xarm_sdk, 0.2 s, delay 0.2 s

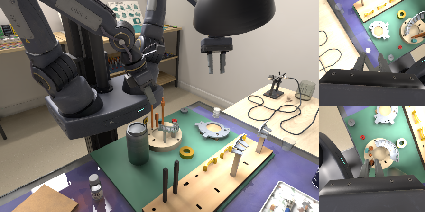R 314 11 157, 11 33 -94, 95 -30 1, 13. L 359 301 199, 35 -24 -91, -57 -82 0, 35. Base. Camera 795 -361 488, -66 56 -51, 65 76 0
right.set_servo_cartesian([314.4, 10.9, 157.3, 179.4, -20.4, 72.6])
right.set_gripper_position(102)
left.set_servo_cartesian([358.8, 301.4, 198.9, -179.8, -25.2, -35.2])
left.set_gripper_position(270)
base.move(0.0, 0.0, 0.0)

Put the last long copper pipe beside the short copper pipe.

right.set_servo_cartesian([314.6, 10.4, 154.2, 179.8, -21.0, 72.5])
right.set_gripper_position(92)
left.set_servo_cartesian([358.7, 301.3, 198.9, -179.8, -25.2, -35.2])
base.move(0.1, 0.0, 0.0)
